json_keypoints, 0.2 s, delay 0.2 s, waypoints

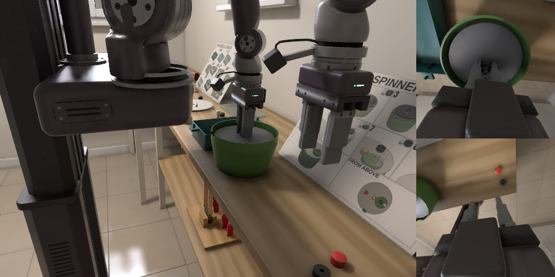R 293 -322 191, 1 0 -100, -4 -100 0, 45. L 314 -20 104, 0 0 -100, -4 -100 0, 23. Base. Camera 9 -627 364, 29 87 -39, 95 -31 2
{"right": {"points": [292.3, -321.4, 311.1, 294.3, -289.1, 191.0, 291.6, -354.2, 191.2]}, "left": {"points": [313.6, -19.0, 223.8, 313.2, -40.9, 103.9, 315.0, 1.8, 103.7]}, "base": [0.0, 0.0, 0.000]}

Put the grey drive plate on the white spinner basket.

{"right": {"points": [292.5, -321.0, 311.2, 294.4, -288.8, 191.1, 291.5, -353.9, 191.2]}, "left": {"points": [313.4, -19.6, 221.8, 312.9, -48.4, 101.8, 315.4, 9.3, 101.8]}}
